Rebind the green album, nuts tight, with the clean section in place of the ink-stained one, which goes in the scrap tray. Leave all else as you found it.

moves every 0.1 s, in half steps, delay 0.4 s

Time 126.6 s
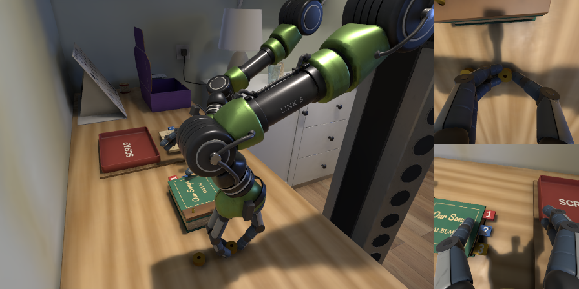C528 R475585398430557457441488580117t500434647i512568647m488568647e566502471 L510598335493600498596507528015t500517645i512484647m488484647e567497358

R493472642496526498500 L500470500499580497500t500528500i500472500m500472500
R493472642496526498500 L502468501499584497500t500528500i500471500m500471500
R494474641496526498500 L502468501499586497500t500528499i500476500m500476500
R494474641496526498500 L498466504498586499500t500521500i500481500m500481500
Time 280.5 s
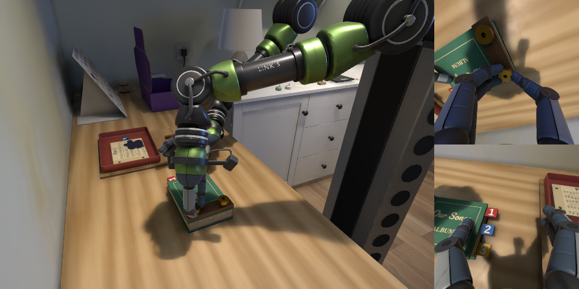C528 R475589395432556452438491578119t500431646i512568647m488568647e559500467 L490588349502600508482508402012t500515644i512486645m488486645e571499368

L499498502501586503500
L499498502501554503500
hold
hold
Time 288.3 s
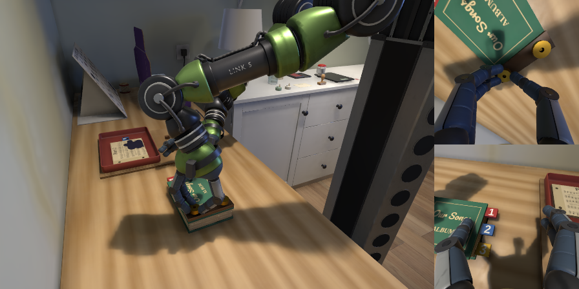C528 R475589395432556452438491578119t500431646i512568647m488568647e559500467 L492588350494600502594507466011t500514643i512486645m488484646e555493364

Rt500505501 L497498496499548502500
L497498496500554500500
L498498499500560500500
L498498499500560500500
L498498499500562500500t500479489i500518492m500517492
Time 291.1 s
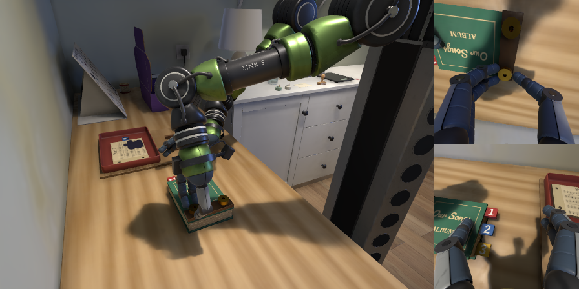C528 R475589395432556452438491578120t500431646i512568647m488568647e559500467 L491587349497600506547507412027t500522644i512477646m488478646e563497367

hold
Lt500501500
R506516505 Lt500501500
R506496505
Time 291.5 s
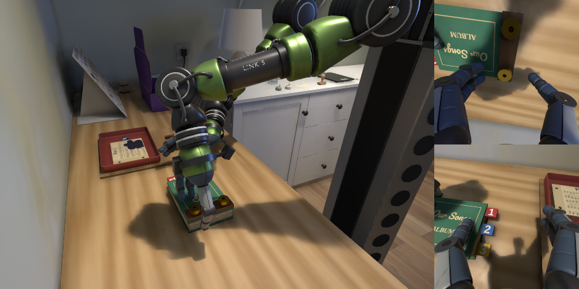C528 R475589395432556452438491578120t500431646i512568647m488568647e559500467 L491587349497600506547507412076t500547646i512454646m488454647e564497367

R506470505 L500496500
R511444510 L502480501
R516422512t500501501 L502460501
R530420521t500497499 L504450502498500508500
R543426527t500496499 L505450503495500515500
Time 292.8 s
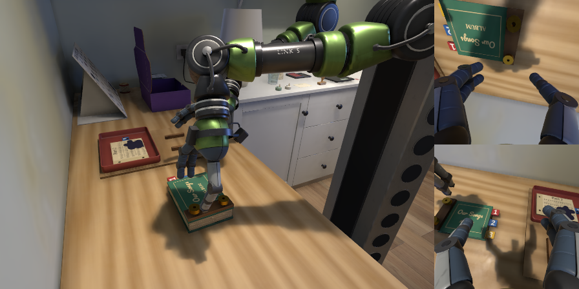C528 R485569401431557455438486577119t500432646i512568647m488568647e581503480 L492573349471596499545513412079t500549646i512453646m488453647e582502369

L546474510488498550500
L536480508492500536500
L523488507494500522500
L512492503497500512500
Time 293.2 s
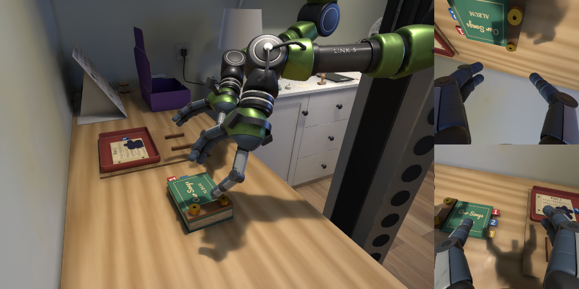C528 R485569402431557455438486577119t500432646i512568647m488568647e582503480 L498566350437577489540520411079t500549646i512453646m488453647e608503370

hold
hold
L502500501
R502498501
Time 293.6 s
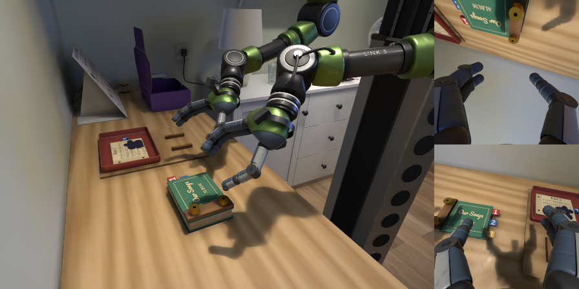C528 R485569401431557455438486577119t500432646i512568647m488568647e582503480 L503562352423563485536523410079t500549646i512453646m488453647e622500368

hold
hold
hold
hold
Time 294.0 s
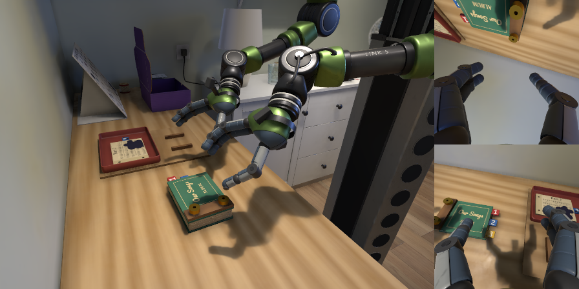C528 R485569401431557455438486577119t500432646i512568647m488568647e582503480 L503562352423561485536523410079t500549646i512453646m488453647e623500367

hold
hold
hold
hold
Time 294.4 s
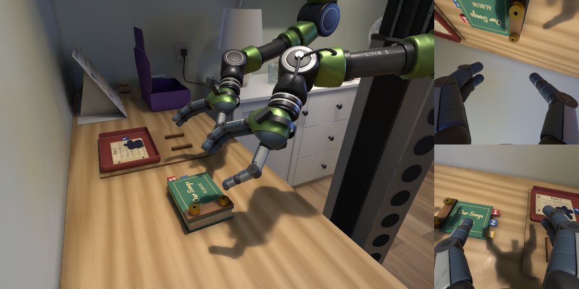C528 R485569401431557455438486577119t500432646i512568647m488568647e582503480 L503562352423561485536523410079t500549646i512453646m488453647e623500367

done
